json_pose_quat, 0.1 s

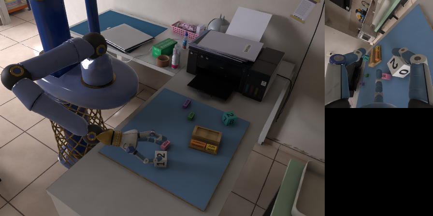R 492 -187 104, 86 45 -22, -19 -11 -97, 69, tips 0 -42 147, 37 21 146, -36 21 146. Base. Camera 777 -775 872, -33 68 -66, 88 47 4
{"arm": {"position": [0.492, -0.187, 0.104], "rotation": [0.533, -0.670, 0.402, -0.323], "gripper": 0.069, "thumb": [0.000, -0.042, 0.147], "index": [0.037, 0.021, 0.146], "middle": [-0.036, 0.021, 0.146]}, "base": [0.000, 0.000, 0.000]}

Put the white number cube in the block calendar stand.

{"arm": {"position": [0.491, -0.188, 0.099], "rotation": [0.532, -0.671, 0.402, -0.324], "index": [0.037, 0.022, 0.146], "middle": [-0.036, 0.022, 0.146]}}
